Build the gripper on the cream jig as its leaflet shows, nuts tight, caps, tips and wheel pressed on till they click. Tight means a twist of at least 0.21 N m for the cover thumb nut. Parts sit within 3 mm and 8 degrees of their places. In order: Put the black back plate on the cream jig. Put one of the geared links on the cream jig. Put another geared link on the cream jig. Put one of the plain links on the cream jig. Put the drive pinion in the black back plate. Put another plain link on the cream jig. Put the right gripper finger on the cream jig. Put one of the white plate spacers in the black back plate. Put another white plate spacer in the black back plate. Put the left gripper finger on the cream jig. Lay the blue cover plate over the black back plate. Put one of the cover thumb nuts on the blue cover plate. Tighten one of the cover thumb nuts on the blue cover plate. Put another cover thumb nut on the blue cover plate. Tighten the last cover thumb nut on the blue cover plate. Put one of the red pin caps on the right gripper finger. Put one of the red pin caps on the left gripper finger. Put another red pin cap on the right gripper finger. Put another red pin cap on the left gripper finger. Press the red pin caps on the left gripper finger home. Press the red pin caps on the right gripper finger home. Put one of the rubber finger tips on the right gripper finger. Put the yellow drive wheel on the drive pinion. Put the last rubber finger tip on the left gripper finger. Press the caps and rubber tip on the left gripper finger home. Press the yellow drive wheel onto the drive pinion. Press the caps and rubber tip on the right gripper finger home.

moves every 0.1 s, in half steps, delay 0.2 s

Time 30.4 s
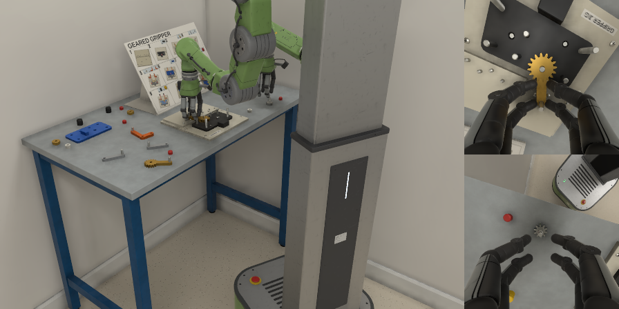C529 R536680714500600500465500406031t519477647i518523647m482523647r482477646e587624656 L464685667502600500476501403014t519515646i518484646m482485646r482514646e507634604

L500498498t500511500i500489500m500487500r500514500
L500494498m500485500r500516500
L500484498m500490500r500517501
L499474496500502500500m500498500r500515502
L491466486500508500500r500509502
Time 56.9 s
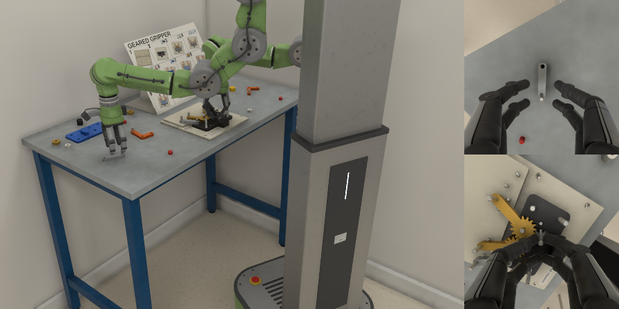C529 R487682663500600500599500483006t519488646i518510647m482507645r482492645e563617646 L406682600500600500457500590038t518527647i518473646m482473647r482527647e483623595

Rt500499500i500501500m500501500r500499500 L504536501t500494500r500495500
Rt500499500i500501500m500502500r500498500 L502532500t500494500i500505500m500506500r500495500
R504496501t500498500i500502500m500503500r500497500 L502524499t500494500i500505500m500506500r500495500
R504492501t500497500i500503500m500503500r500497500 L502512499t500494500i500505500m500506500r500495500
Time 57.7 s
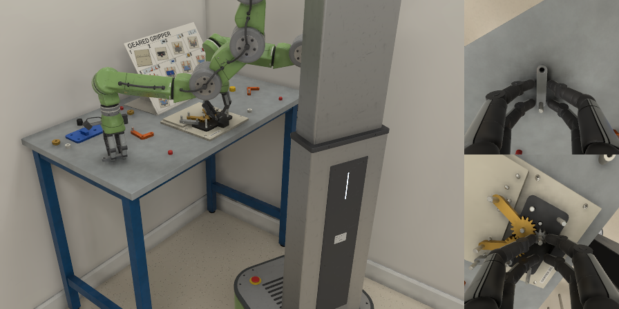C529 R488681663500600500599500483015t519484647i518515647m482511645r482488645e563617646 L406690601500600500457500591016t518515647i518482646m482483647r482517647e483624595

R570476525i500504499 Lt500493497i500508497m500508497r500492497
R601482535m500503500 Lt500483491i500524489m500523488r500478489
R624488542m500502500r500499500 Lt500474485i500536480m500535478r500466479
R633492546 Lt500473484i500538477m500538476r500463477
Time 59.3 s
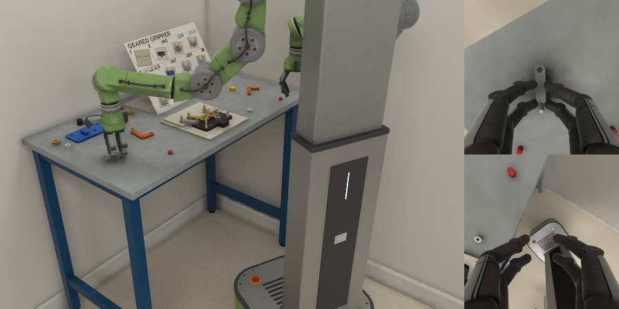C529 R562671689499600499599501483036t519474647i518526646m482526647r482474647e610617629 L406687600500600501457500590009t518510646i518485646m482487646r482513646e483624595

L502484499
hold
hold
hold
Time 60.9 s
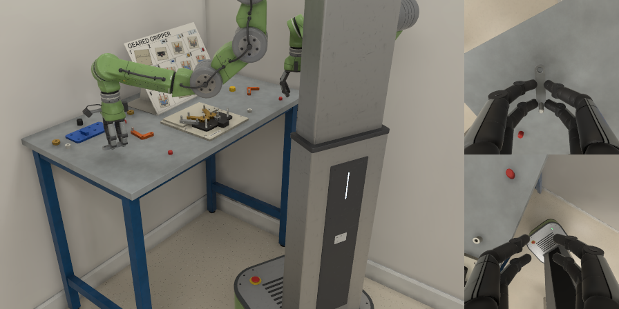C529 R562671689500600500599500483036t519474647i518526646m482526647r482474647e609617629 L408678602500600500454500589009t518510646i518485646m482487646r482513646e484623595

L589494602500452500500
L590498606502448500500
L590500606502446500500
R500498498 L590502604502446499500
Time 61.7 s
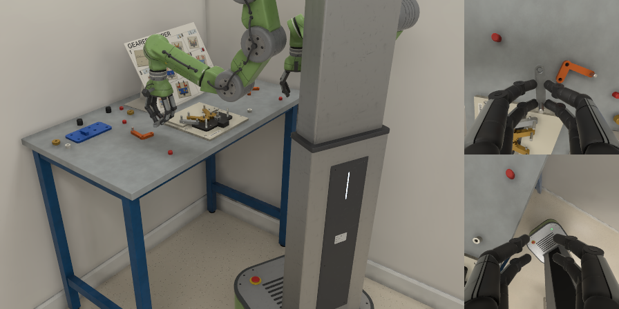C529 R563671690500600500599500483036t519474647i518526646m482526647r482474647e609617629 L442675641499600499409500541009t518510646i518485646m482487646r482513646e505628600

L590500606502444499500
L590500606502446499500
L588498604502448499500
L585502599502452499500
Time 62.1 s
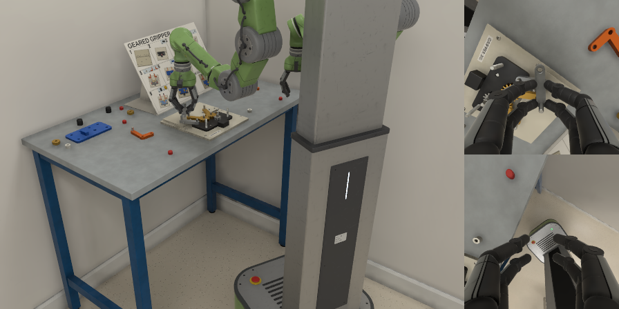C529 R563671690500600500599500483036t519474647i518526646m482526647r482474647e609617629 L460675663499600499400499503009t518510646i518485646m482487646r482513646e506630604

L579506591502458499500
L561512570502468499500
L541516545500480498500
L520512521502490499500
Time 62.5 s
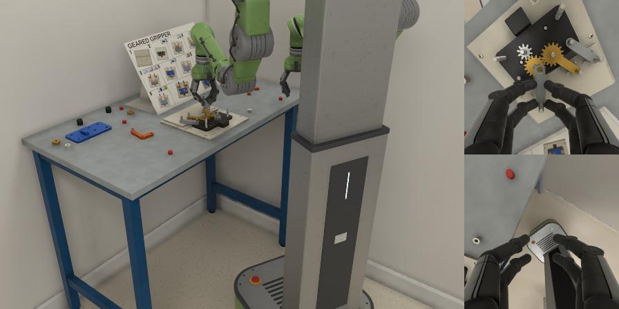C529 R563671690500600500599500483036t519474647i518526646m482526647r482474647e610617629 L477676683499600499405499469009t518510646i518485646m482487646r482513646e506630614

hold
hold
Lt500475486
L500500498
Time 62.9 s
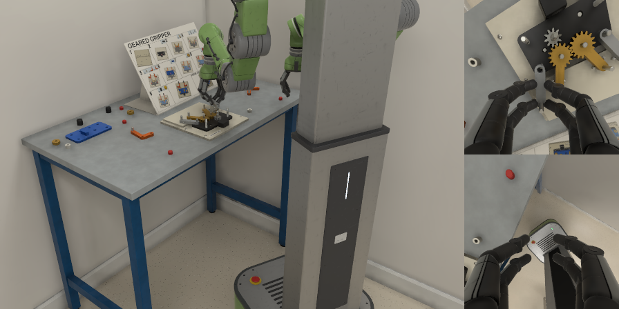C529 R563671690500600500599500483036t519474647i518526646m482526647r482474647e610617629 L483678690500600499408499460009t518510646i518485646m482487646r482513646e507630618

hold
L500502498
L499506496499500498500
L499510494
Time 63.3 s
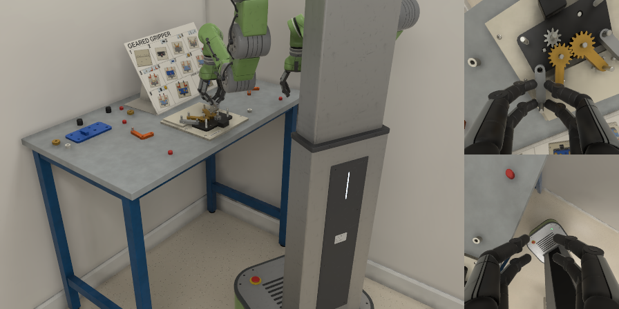C529 R563671690500600500599500483036t519474647i518526646m482526647r482474647e610617629 L483678690500600499408500460009t518510646i518485646m482487646r482513646e507630618

L499510496
L500508498
L500508500
L502510499
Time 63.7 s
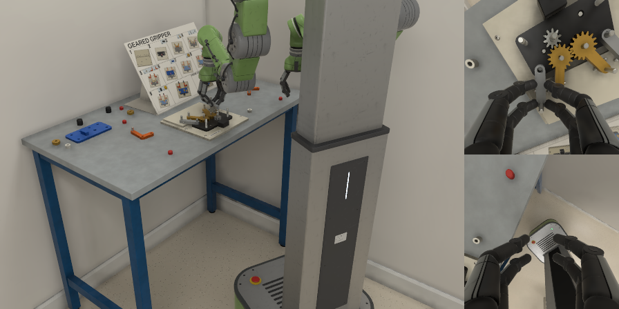C529 R563671690500600500599500483036t519474647i518526646m482526647r482474647e610617629 L482681689501600499408500460009t518510646i518485646m482487646r482513646e507630618

L500514498
L500516498
L500518498
L500512498
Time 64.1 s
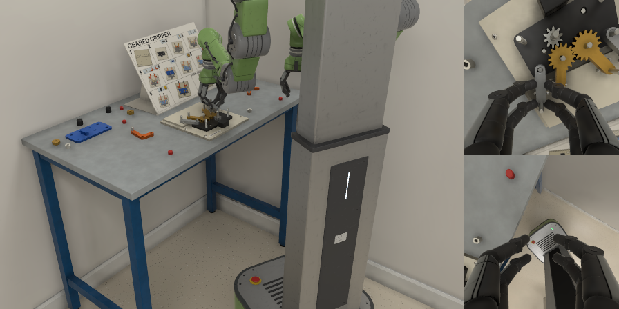C529 R563671690500600500599500483036t519474647i518526646m482526647r482474647e610617629 L482683689501600499408500461009t518510646i518485646m482487646r482513646e507630618

L500506498
hold
hold
hold
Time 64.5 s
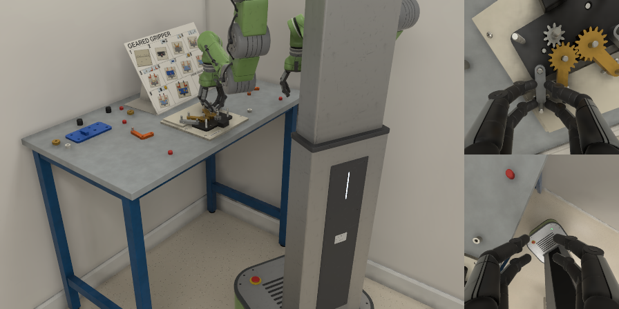C529 R563671690500600500599500483036t519474647i518526646m482526647r482474647e610617629 L482685689501600499408500460009t518510646i518485646m482487646r482513646e507631617

L500500498t500487494i500521491m500520491r500480491
Lt499500500i500501500m500501500r500499500
Lt500501500i500499500m500499500r500501500
Lt500501500i500499500m500499500r500501500
Lt500501500i500499500m500499500r500501500
Lt500502500i500498500m500498500r500502500
L500498498t500511500i500491500m500491500r500509500
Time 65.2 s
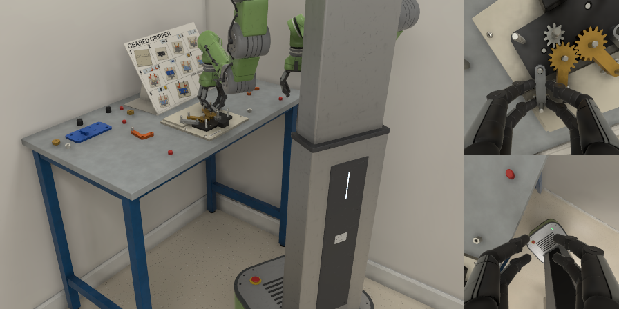C529 R563671690500600500599500483036t519474647i518526646m482526647r482474647e609617629 L482685689501600499408500460014t518513647i518483647m482485646r482515646e507631617

L500494498t500516499i500489500m500486500r500515500
L500484498i500492500r500512500
L497474495t500513501i500498500m500495500r500505500
L490466491t501511502r500500501
L479464483500498500500t501503501m500501500
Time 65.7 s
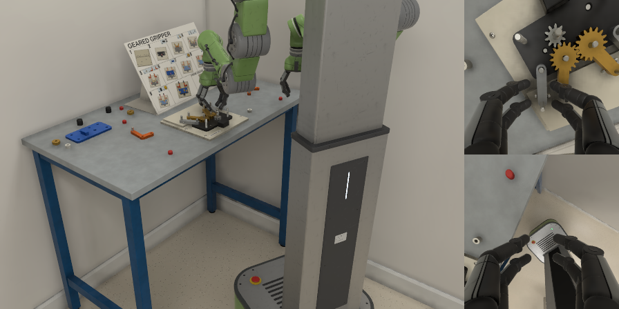C529 R563671690500600500599500483036t519474647i518526646m482526647r482474647e610617629 L483684689501600499408501461033t518522645i518473647m482474646r482527646e507630617

L453468464500492500500t500497500
L427476445500488500500t500495500r500499500
L407486432500486500500
L398494426500486502500
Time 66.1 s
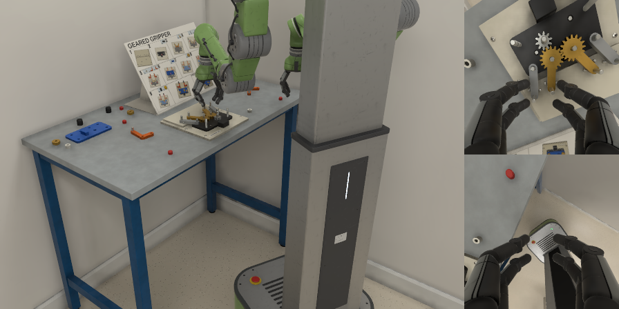C529 R563671690500600500599500483036t519474647i518526646m482526647r482474647e610617629 L478677686501600499409500458041t519530646i518473647m482473646r482527647e506630616

L394500421498484501500
L394498421498482501500
L395498423500482502500
L395500423500482502500
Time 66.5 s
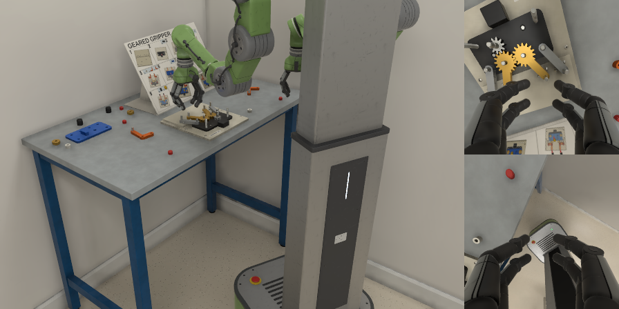C529 R563671690500600500599500483036t519474647i518526646m482526647r482474647e610617629 L457676671501600500414501449037t519527646i518474647m482473646r482527647e501630611

L394500421500484502500
L396502421500484502500
L400508427500486502500
L411516435500486502500
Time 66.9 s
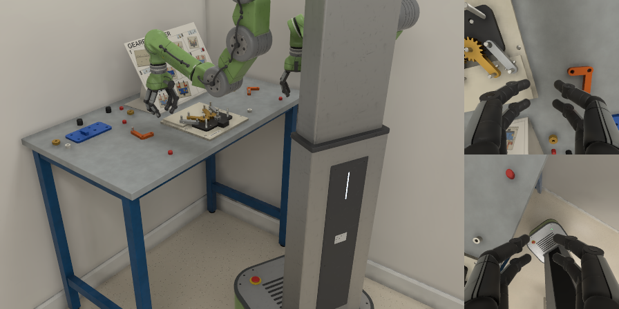C529 R563671690500600500599500483036t519474647i518526646m482526647r482474647e610617629 L435676656501600500421501439037t519527646i518474647m482473646r482527647e494628609

L439526454500490502500
L467530476499494504500
L490522491
hold
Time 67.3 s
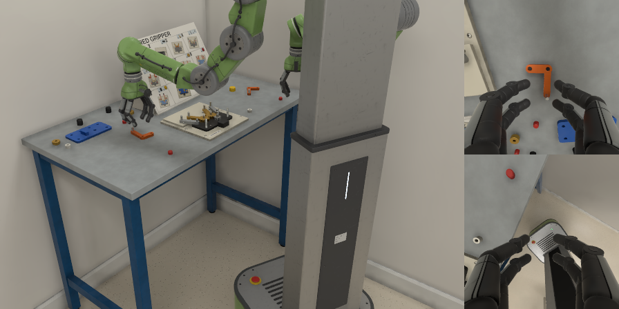C529 R562671689500600500599500483036t519474647i518526646m482526647r482474647e610617629 L417679643502600500427501432037t519527646i518474647m482473646r482527647e484626608

hold
L504498499500500500500
hold
hold
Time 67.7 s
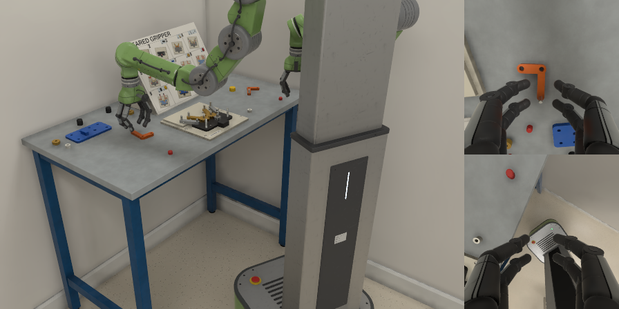C529 R563671690500600500599500483036t519474647i518526646m482526647r482474647e610617629 L415682642500600500428500431037t519527646i518474647m482473646r482527647e484627608

L500514500t500498500i500503500m500502500r500496500
L501528502t500496500i500505500m500504500r500494500
L501534502t500496500i500505500r500494500
L501530502t500496500i500505500m500504500r500494499
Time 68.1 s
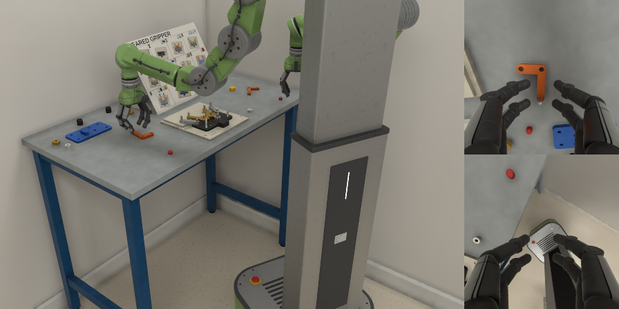C529 R563671689500600500599500483036t519474647i518526646m482526647r482474647e610617629 L415684642501600500428500431035t519526646i518475647m482474646r482525647e484627608

L502522500t500496500i500505500m500504500r500494499
L502512499t500496500i500505500m500504500r500495500
L502504499t500496500i500505500m500504500r500496500
L503504497500500502500t500496500i500505500m500504500r500496500
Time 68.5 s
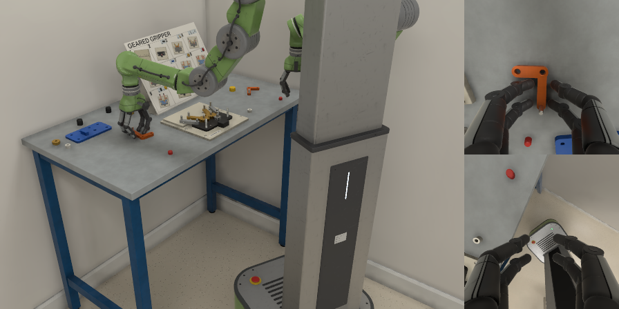C529 R563671690500600500599500483036t519474647i518526646m482526647r482474647e610617629 L415690643501600500428500431023t519520646i518481647m482479646r482518646e484627608

Lt500496500i500505500m500504500r500495500
Lt500496500i500505500m500504500
Lt500496500m500504500r500496500
Lt500496500i500501500m500499500r500501500
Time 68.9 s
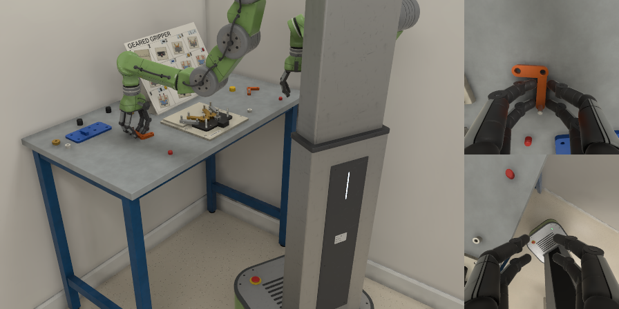C529 R563671690500600500599500483036t519474647i518526646m482526647r482474647e609617629 L415690643500600500428500431014t519515646i518485646m482483646r482514646e484627608

Lt500495498i500509497m500508497r500491497
Lt500485492i500524488m500523489r500477488
Lt500477487i500536479m500536480r500465479
Lt500475486i500537477m500537478r500464477
hold
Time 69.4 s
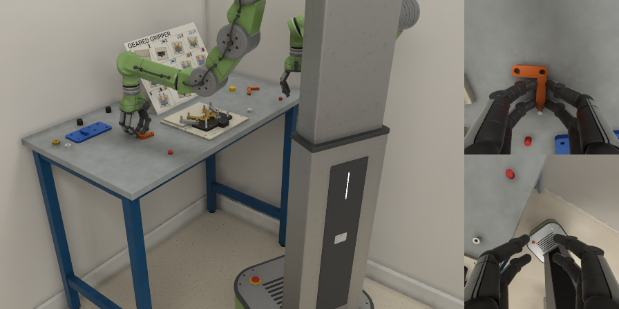C529 R563671690500600500599500483036t519474647i518526646m482526647r482474647e609617629 L415690643500600500428500431009t519512646i518487646m482485646r482512646e484627608

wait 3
L502500499
L502496499
L502488499
L502476499
L502456499
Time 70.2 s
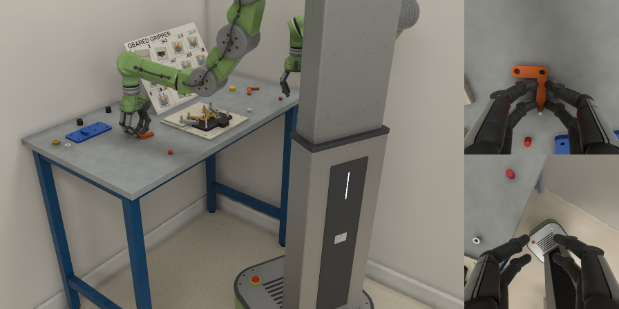C529 R563671690500600500599500483036t519474647i518526646m482526647r482474647e610617629 L415690643500600500428500431008t519511645i518488645m482486645r482511646e484627608

L502440499
L502428499
L502430499
L500444500
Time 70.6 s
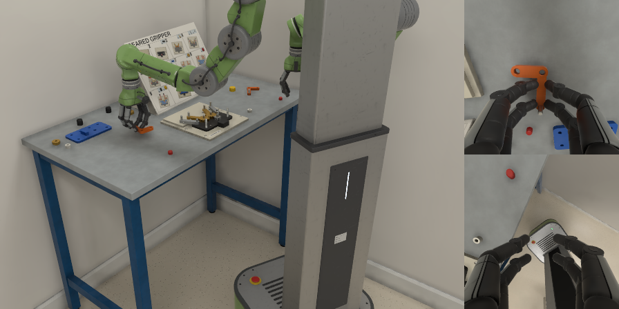C529 R562671689500600500599500483036t519474647i518526646m482526647r482474647e610617629 L415682643499600500428500431008t519511645i518488645m482486645r482511646e484627608

L502464500
L502482500
hold
hold
